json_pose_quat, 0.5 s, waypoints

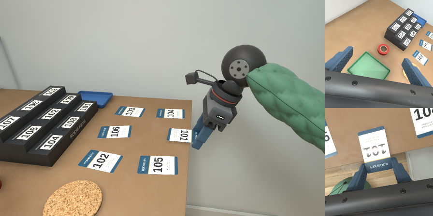R 633 -188 3, 32 21 -92, 54 -84 0, 53. L 745 320 211, 71 -34 -62, -46 -89 -4, 110. Camera 410 195 338, 58 -64 -50, -75 -67 -1
{"right": {"position": [0.633, -0.188, 0.003], "rotation": [0.055, -0.941, -0.277, -0.188], "gripper": 0.053}, "left": {"position": [0.745, 0.320, 0.211], "rotation": [0.086, 0.873, -0.220, 0.427], "gripper": 0.110}}

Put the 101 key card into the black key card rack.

{"right": {"position": [0.648, -0.180, 0.041], "rotation": [0.073, -0.965, -0.176, -0.182], "gripper": 0.050}, "left": {"rotation": [0.085, 0.873, -0.220, 0.428]}}
